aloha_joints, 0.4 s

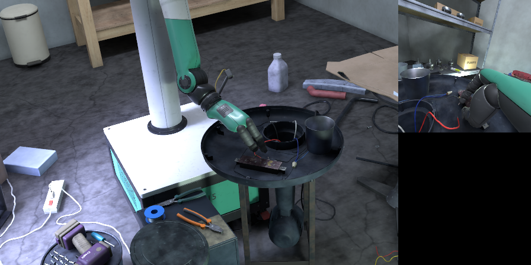R joints 7 5 23 136 -32 -126, 470 82 492, 24 41 -88, 97 -7 23, 0, tips 15 45 150, 30 73 157, 9 54 89. Camera 1606 -486 1303, -81 29 -51, 39 91 -11
[0.114, 0.090, 0.403, 2.367, -0.561, -2.203, 0.00, 0.015, 0.045, 0.150, 0.030, 0.073, 0.157, 0.009, 0.054, 0.089]

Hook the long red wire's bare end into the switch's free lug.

[-0.053, -0.110, 0.713, 2.517, -0.421, -2.425, 0.03, 0.020, 0.041, 0.152, 0.027, 0.075, 0.156, 0.009, 0.055, 0.092]
